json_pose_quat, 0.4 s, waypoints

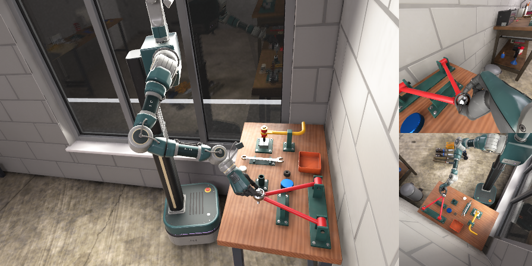R 401 -535 110, 65 6 -76, 10 -99 0, 18, tips 15 23 125, 15 67 126, 7 45 63, -10 43 56, -22 41 51. Base. Camera 287 -1335 1010, -8 81 -58, 99 0 -14
{"arm": {"position": [0.401, -0.535, 0.110], "rotation": [0.017, -0.936, -0.048, -0.347], "gripper": 0.018, "thumb": [0.015, 0.023, 0.125], "index": [0.015, 0.067, 0.126], "middle": [0.007, 0.045, 0.063], "ring": [-0.010, 0.043, 0.056], "little": [-0.022, 0.041, 0.051]}, "base": [0.000, 0.000, 0.000]}

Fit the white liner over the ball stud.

{"arm": {"position": [0.401, -0.533, 0.122], "gripper": 0.024, "thumb": [0.015, 0.021, 0.125], "index": [0.015, 0.072, 0.126], "middle": [0.007, 0.045, 0.069], "ring": [-0.010, 0.042, 0.060], "little": [-0.022, 0.040, 0.054]}}
